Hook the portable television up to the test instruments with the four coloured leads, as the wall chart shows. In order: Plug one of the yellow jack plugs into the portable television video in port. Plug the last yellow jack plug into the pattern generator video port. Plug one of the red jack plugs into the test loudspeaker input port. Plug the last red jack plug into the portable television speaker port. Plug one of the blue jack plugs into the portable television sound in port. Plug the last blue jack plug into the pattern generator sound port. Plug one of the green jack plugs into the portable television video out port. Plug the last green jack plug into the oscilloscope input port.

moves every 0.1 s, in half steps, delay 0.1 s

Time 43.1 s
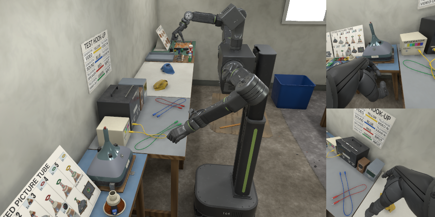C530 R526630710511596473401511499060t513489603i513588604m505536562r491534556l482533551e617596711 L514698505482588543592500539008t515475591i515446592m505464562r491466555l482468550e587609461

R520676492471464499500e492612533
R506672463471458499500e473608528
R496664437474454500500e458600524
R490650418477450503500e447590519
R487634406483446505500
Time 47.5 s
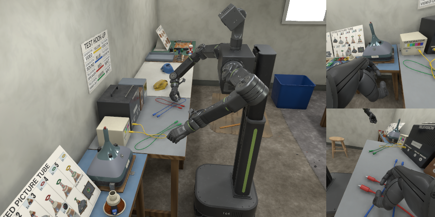C530 R527729673540588475447500415002t515528589i516549589m505537561r491533555l482533549e573642709 L514698505482588543592500539008t515475591i515446592m505464562r491466555l482468550e587609461

R519510488m500500501
R530518483
R535522479
R535526479
R530526483
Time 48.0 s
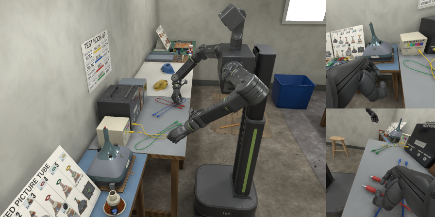C530 R531732670540588475447500415008t515525590i515554591m505537563r492533556l482533550e575643710 L514698505482588543592500539008t515475591i515446592m505464562r491466555l482468550e587609461

R523528488
R514524492
R507520495
Re505514496
R502506499
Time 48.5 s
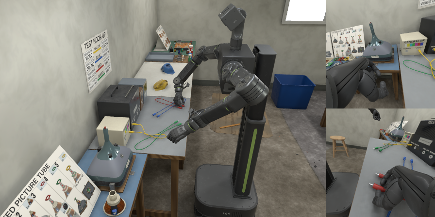C530 R534738668540588475447500415008t515525590i515554591m505537562r492533556l482533550e576646709 L514698505482588543592500539008t515475591i515446592m505464562r491466555l482468550e587609461

hold
R503500501
hold
hold
hold
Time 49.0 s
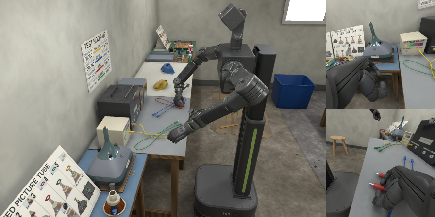C530 R535738668540588475447500415008t515525590i515554591m505537562r492533556l482533550e577647709 L514698505482588543592500539008t515475591i515446592m505464562r491466555l482468550e587608461

Rt500504500i500497500
Rt500505500i500496500
Ri500496500
Ri501496500
Rt500497500i500499500
Rt500500499i501497499m500500499r500500499
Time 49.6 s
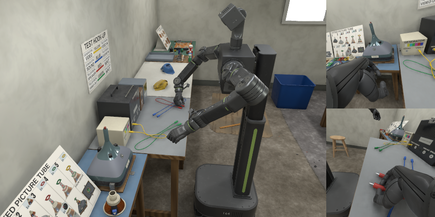C530 R535738668540588475447500415003t515528591i515550592m505537562r492533556l482533550e577647709 L514698505482588543592500539008t515475591i515446592m505464562r491466555l482468550e587608461

Rt500504497i501494497m500500497r500500497l500500498
hold
R502500499t500505498m500500497
R502504499m500500497r500500498l501500498
R502508499r500500498
